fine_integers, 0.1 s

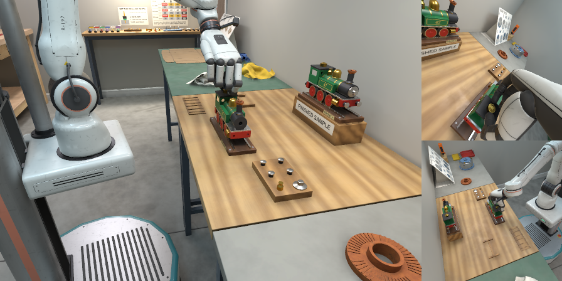R 503 -93 972, -1 0 -100, -2 -100 0, 15, tips 24 41 155, 24 92 157, 9 62 105, -14 57 93, -30 55 85. Base. Camera 89 -829 1260, 39 79 -48, 90 -44 1
50319,-9287,97209,-31374,304,149,1499,2445,4079,15451,2435,9227,15655,897,6188,10508,-1386,5682,9340,-3046,5529,8454,0,0,0

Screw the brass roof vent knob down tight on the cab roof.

50290,-9375,97174,-30726,-6360,33,1547,2463,4035,15477,2429,9199,15706,893,6201,10532,-1395,5629,9285,-3015,5529,8454,13,9,1
